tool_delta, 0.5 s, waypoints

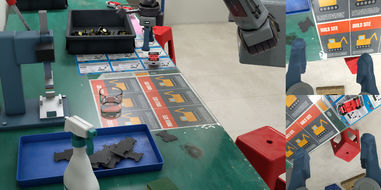R 26 351 1616, 0 100 0, 17 0 98, 72. L 28 434 1192, 0 100 0, 17 0 98, 72. Base. Camera 713, 1 46 89, 100 -3 0

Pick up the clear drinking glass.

R498499500500500500500 L498499501500500500500
